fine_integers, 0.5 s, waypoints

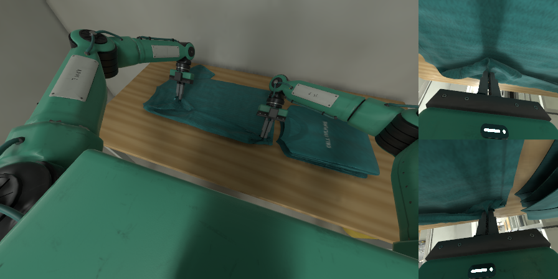R 527 -96 40, -73 1 -69, -2 -100 0, 3. L 622 351 52, -62 1 -79, -2 -100 1, 4. Base. Head 18 57. Camera 123 23 542, 51 17 -84, 31 -95 0
52666,-9583,3973,-28766,255,12421,311,62183,35147,5225,-29660,351,10277,356,0,0,0,3192,9963

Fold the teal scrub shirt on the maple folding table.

53098,-9525,3580,-28736,277,12568,40,63239,35083,4114,-29658,359,10230,51,-5,24,2,3192,9963
